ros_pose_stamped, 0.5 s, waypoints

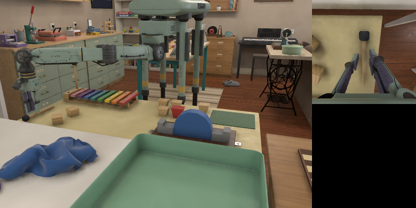R 871 -264 44, 0 0 -100, 21 -98 0, 29. Base. Camera 1542 820 471, -80 -49 -34, -52 86 0
pose: {position: {x: 0.8715, y: -0.2636, z: 0.0439}, orientation: {x: 0.994, y: 0.106, z: 0.000, w: 0.001}}
gripper: {position: 0.0286}
base: {forward: 0.0000, left: 0.0000, turn_left: 0.000}

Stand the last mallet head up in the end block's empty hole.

pose: {position: {x: 0.8706, y: -0.2634, z: 0.0204}, orientation: {x: 0.995, y: 0.104, z: -0.002, w: 0.001}}
gripper: {position: 0.0000}
base: {forward: 0.0000, left: 0.0001, turn_left: 0.000}
